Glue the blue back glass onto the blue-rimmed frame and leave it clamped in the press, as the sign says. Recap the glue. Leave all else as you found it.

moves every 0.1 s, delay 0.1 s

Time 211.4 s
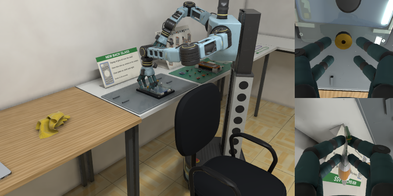C525 R513631719454588490528503404000t519496629i519509629m481513629r481489630e578565788 L499655624500600500578500437038t519527631i519473631m481474631r481526631e550590568

L505479516500472500500
L507484522500459500500
L509490526500450500500t500501499i500499500r500501500
L510494529500444500500
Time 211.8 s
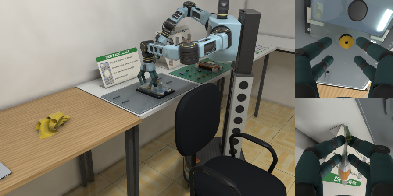C525 R513631719454588490528504404000t519496629i519509629m481513629r481489630e578565788 L500650627500600500590500456038t519527631i519473631m481473631r481527631e549589569

L511497530500440500500t500501500
L511498531500438500500
L511499531500437500500m500499500
L511499531500437500500e487503519
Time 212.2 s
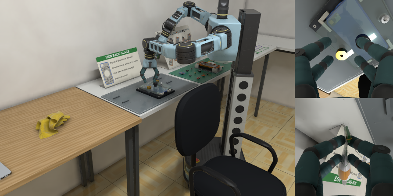C525 R513631719454588490528503404000t519496629i519509629m481513629r481489630e578565788 L502648636500600500599500515040t519528631i519472631m481473631r481528631e546590573

L511499532501437501500r500501500e487502520
L510499532501437501500m500499500
L510500531501437501500
L510500531500437500500
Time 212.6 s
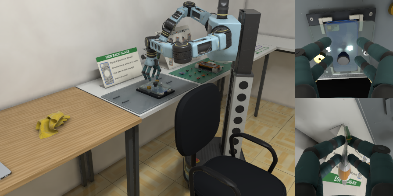C525 R513631719454588490528504404000t519496629i519509629m481513629r481489630e578565788 L506648647500600500563500578040t519528631i519472631m481472631r481528631e541591580

L511500531500437500500t500501500i500499500m500499500r500501500
L511499531500437500500
L511499531500437500500
L511499531501437500500
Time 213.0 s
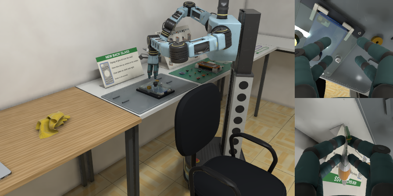C525 R513631719454588490528503404000t519496629i519509629m481513629r481489630e578565788 L508648655500600500510500599041t519529631i519472631m481472631r481529631e539592585

L511500531501437500500t500501500i500499500m500499500
L511500531500437501500
L510500531500437501500
L510500531500438500500
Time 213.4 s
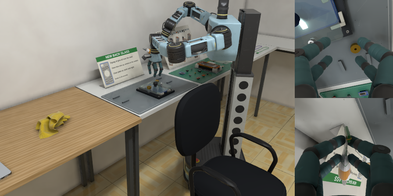C525 R513631719454588490528503404000t519496629i519509629m481513629r481489630e578565788 L511648665500600500447500585042t519529631i519471631m481471631r481529631e536594593

L511500531501440500500i500499500r500501500
L511500530501444500500
L510502527500455500500
L508503522500469500500
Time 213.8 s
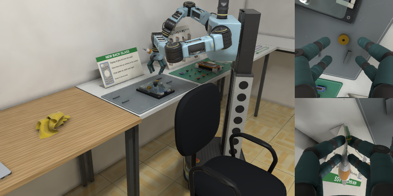C525 R513631719454588490528503404000t519496629i519509629m481513629r481489630e578565788 L514649675500600500407500537043t519530631i519470631m481471631r481529631e534597601

L506504516500482500500
hold
hold
hold
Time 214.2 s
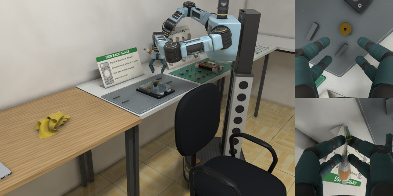C525 R513631720454588490528503404000t519496629i519509629m481513629r481489630e578565788 L516650681500600500400500510043t519530631i519470631m481471631r481530631e534598607

hold
hold
L500505499i500501500r500499500
L500512498i500500501r500500501
L499522497t500495499i500507499m500507499r500493499
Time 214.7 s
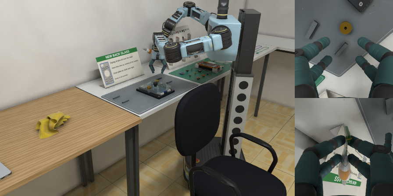C525 R513631719454588490528503404000t519496629i519509629m481513629r481489630e578565788 L516651681500600500400500509043t519530631i519470631m481471631r481529631e534599607

L498529496t500496500i500504500m500504500r500496500
L498532496t500493499i500510498m500510499r500490498
L499530497501500501500t500499501i500501501m500501501r500499501
Rt499510495i501485493m501481491r501518491 L500525498t500497499i500505499m500504499r500495499
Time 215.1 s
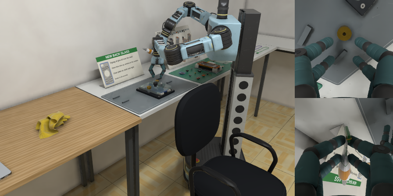C525 R513631719454588490528503404000t519496629i519509629m481513629r481489630e578565788 L515660680500600500400500509030t519524631i519478630m481478630r481522630e535602606

L501520498t500501501i500497501m500497501r500503501
L501513499t500501500
L501507499
hold
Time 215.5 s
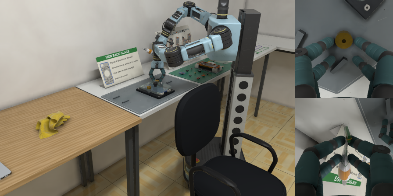C525 R513631719454588490528503404000t518496629i519510629m481513629r481489630e578565788 L515665680500600500400500509033t519524631i519476631m481476631r481524631e535604606

Lt500495500i500505500m500505500r500495500
Lt500495500
Lt500495500i500505500m500505500r500495500
Lt500495500i500505500m500505500r500495500
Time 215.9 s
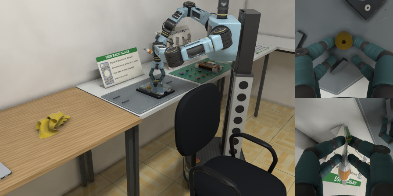C525 R513631719454588490528503404000t518496629i519510629m481513629r481489630e578565788 L515665680500600500400500509026t519520631i519479631m481480631r481520631e535605606

Lt500492497i500514495m500513495r500487495
Lt500485493i500525488m500523489r500477489
Lt500483492i500528486m500523488r500477488
Lt500483494i500526488m500515493r500485493
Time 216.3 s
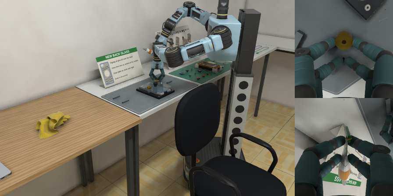C525 R513631719454588490528503404000t518496629i519510629m481513629r481489630e578565788 L515665680500600500400500509021t519518630i519481631m481494626r481506626e535605606

Lt500484495i500525490m500510496r500490496
Lt500487496i500521492m500506498r500494498
Lt500493498i500512496m500499501r500501501
Lt500494499i500511497m500497502r500503502
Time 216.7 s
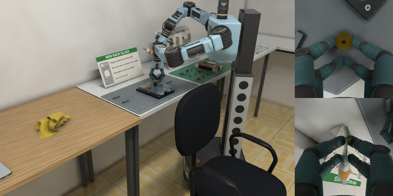C525 R513631719454588490528503404000t518496629i519510629m481513629r481489630e578565788 L515665680500600501400500509021t519518630i519481631m481494627r481506627e535605606

Lt500495499i500510497m500497502r500503502
L501498499i500509497m500497501r500503501
L501494499t500495499i500508498m500497501r500503501
L501487499t500496499m500497501r500503501
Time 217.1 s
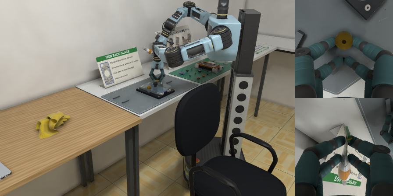C525 R513631719454588490528503404000t518496629i519510629m481513629r481489630e578565788 L515665680500600500400500509022t519519631i519480631m481491628r481509628e535605606

L501474499500497500500i500507498m500497501r500503501
L501463498500492500500e495483498
L501457494500479500500
L501458487500465500500
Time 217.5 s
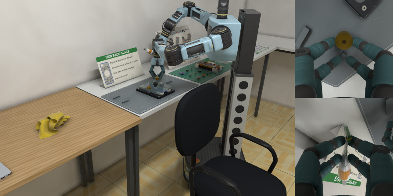C525 R513631719454588490528503404000t518496629i519510629m481513629r481489630e578565788 L515658680499600501400499505023t519519631i519480631m481488629r481512629e535602605

L502468474500453499500t500494498i500509497m500501499r500499499
L502480462500446499500i500511497m500503499r500497499
L503490452500442499500t500493497i500512496m500504498r500496498
L503497447500441499500t500491497i500514495m500506498r500494498
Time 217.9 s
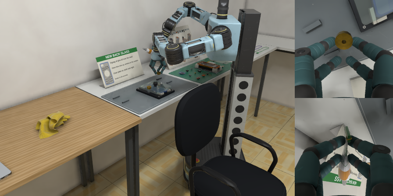C525 R513631720454588489528503404000t518496629i519510629m481513629r481489630e578565788 L516648672500600501409500459022t519519631i519480631m481489629r481511629e535598600

L503499445499442499500i500516495m500506498r500494498
L503500447499446499500t500490497i500517494m500506498r500494498
L502500457499456500500m500504499r500497499
L502500468499467500500t500491497i500515494m500502499r500498499
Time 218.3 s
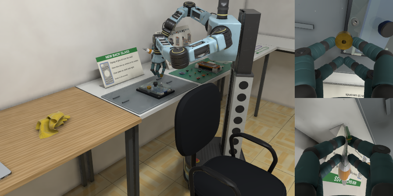C525 R513631719454588490528503404000t518496629i519510629m481513629r481489630e578565788 L516648655500600501452500412021t519518631i519481631m481494627r481507627e541599582

L502500481500480500500i500514495m500501499r500499499
Lt500492498m500500499r500500499
Li500513496r500501500
Lr500499500
